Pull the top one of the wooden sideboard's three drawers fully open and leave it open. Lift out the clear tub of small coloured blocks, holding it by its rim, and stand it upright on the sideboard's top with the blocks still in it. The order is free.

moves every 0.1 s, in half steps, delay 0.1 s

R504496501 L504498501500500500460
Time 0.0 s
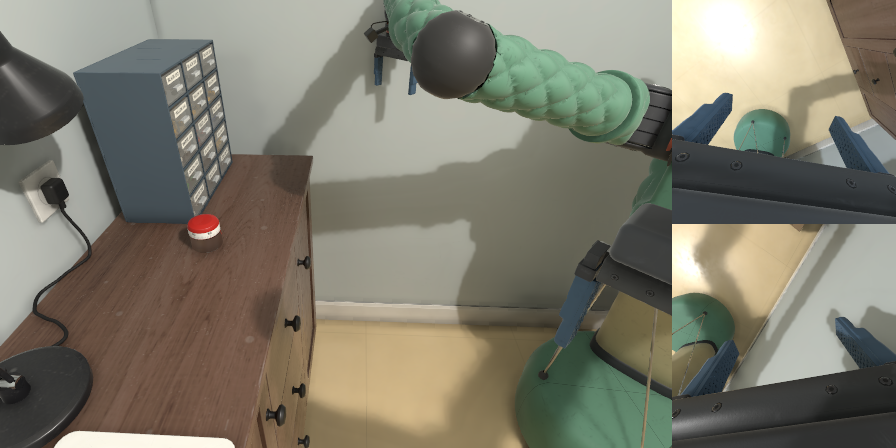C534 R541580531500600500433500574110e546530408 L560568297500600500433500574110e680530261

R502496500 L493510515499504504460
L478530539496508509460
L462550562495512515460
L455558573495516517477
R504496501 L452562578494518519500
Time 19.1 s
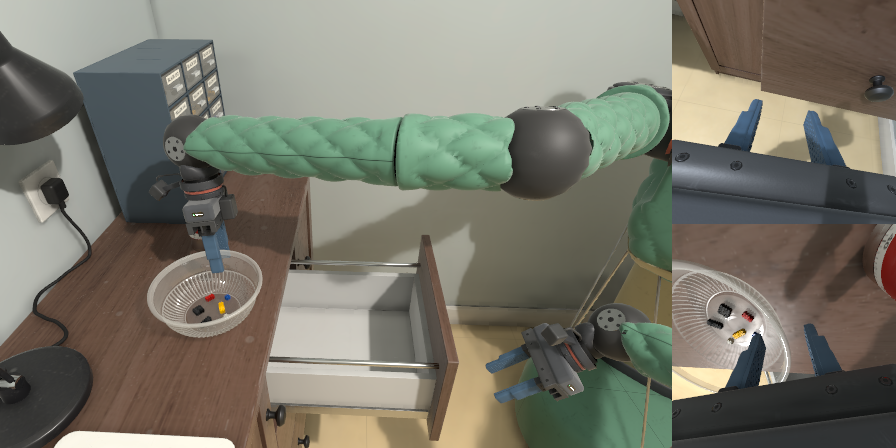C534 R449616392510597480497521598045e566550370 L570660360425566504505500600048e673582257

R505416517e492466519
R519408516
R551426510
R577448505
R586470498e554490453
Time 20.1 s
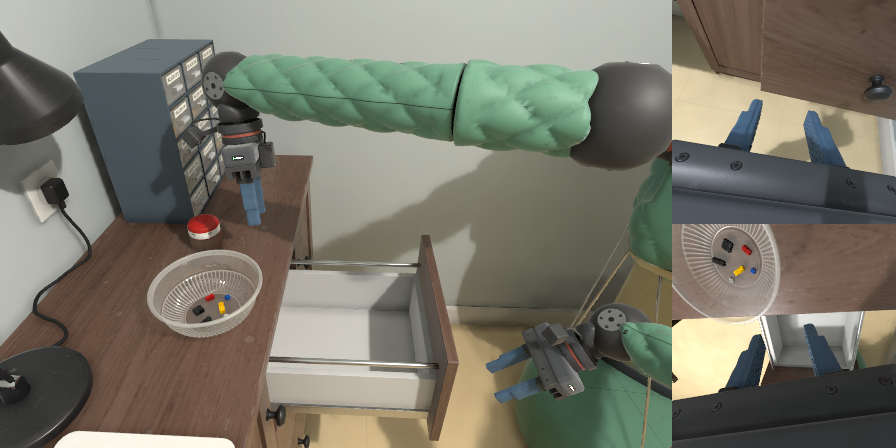C534 R467594395509597479497521598045e580536361 L570660360425566504505500600048e673582257

L502496500
hold
hold
hold
R502496500
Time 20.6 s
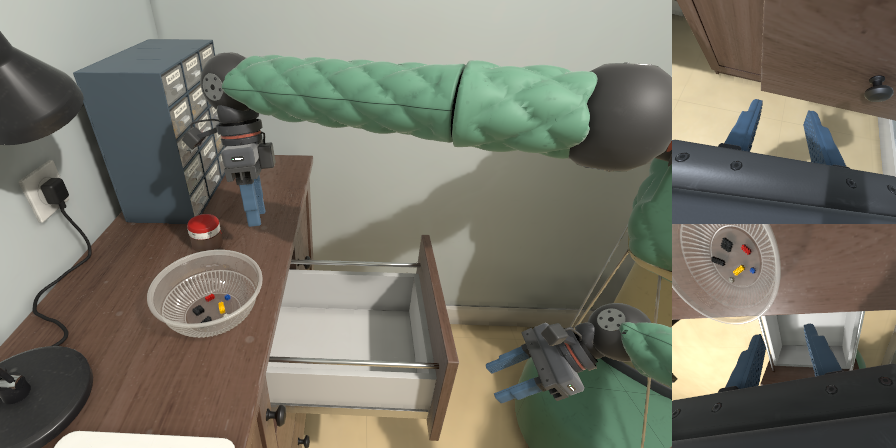C534 R467595395510597480496521598045e580536361 L570660360425566504505500600048e673582257

hold
hold
hold
hold
hold
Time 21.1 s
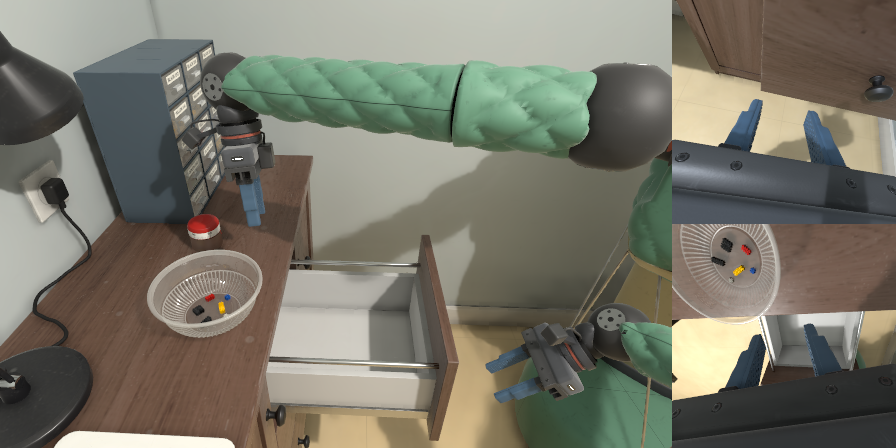C534 R467595395510597480497521598045e580536361 L570660360425566504505500600048e673582257

done
